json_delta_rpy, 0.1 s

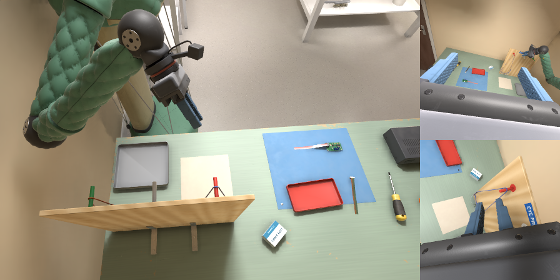R 393 -706 515, 54 -42 -73, 3 -86 51, 22. L 723 108 875, 15 -97 -21, -99 -16 3, 110. Camera 452 -1020 996, -4 48 -88, 100 10 1

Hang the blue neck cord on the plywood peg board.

{"right": {"position": {"x": 0.2, "y": -0.1, "z": 0.4}}, "left": {"position": {"x": 0.4, "y": -0.3, "z": -0.2}}}
